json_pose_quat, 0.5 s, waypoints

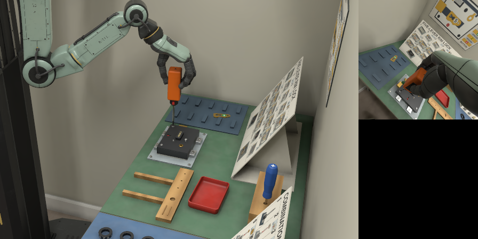R 445 117 218, 0 3 -100, 99 11 0, 36, tips 20 28 149, 27 83 150, 5 82 150, -16 77 145. Base. Camera 631 -1249 899, -10 85 -52, 99 14 4
{"arm": {"position": [0.445, 0.117, 0.218], "rotation": [0.011, -0.667, -0.745, -0.011], "gripper": 0.036, "thumb": [0.020, 0.028, 0.149], "index": [0.027, 0.083, 0.150], "middle": [0.005, 0.082, 0.150], "ring": [-0.016, 0.077, 0.145]}, "base": [0.000, 0.000, 0.000]}

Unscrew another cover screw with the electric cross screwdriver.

{"arm": {"position": [0.444, 0.117, 0.212], "rotation": [0.011, -0.667, -0.745, -0.010], "gripper": 0.021, "thumb": [0.023, 0.060, 0.139], "index": [0.027, 0.062, 0.144], "middle": [0.005, 0.072, 0.146]}}
